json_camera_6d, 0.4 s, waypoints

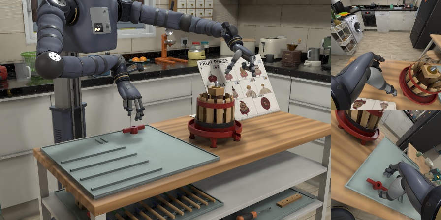R -124 20 1477, 0 96 27, 58 22 -78, 51, tips 15 14 124, 24 80 125, 6 80 126, -10 40 66, -21 40 59. L 308 -151 1519, -29 92 -25, -86 -14 49, 70, tips 15 12 123, 15 -103 125, 6 -44 74, -10 -40 66, -21 -39 59. Base. Camera 499, 0 -96 -27
{"right": {"position": [-0.124, 0.020, 1.477], "rotation": [0.812, -0.154, 0.563, 0.583, 0.221, -0.782], "gripper": 0.051, "thumb": [0.015, 0.014, 0.124], "index": [0.024, 0.080, 0.125], "middle": [0.006, 0.080, 0.126], "ring": [-0.010, 0.040, 0.066], "little": [-0.021, 0.040, 0.059]}, "left": {"position": [0.308, -0.151, 1.519], "rotation": [-0.417, -0.361, -0.834, -0.861, -0.137, 0.489], "gripper": 0.070, "thumb": [0.015, 0.012, 0.123], "index": [0.015, -0.103, 0.125], "middle": [0.006, -0.044, 0.074], "ring": [-0.010, -0.040, 0.066], "little": [-0.021, -0.039, 0.059]}, "base": [0.000, 0.000, 0.000]}

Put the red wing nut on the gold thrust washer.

{"right": {"position": [-0.126, 0.069, 1.491], "rotation": [0.812, -0.155, 0.563, 0.584, 0.221, -0.781], "gripper": 0.051, "thumb": [0.015, 0.014, 0.124], "index": [0.024, 0.080, 0.125], "middle": [0.006, 0.080, 0.126], "ring": [-0.010, 0.040, 0.065], "little": [-0.021, 0.040, 0.059]}, "left": {"position": [0.307, -0.151, 1.519], "rotation": [-0.417, -0.361, -0.834, -0.861, -0.137, 0.490], "gripper": 0.070, "thumb": [0.015, 0.012, 0.123], "index": [0.015, -0.105, 0.124], "middle": [0.006, -0.044, 0.073], "ring": [-0.010, -0.040, 0.066], "little": [-0.022, -0.039, 0.058]}, "base": [0.000, 0.000, 0.000]}
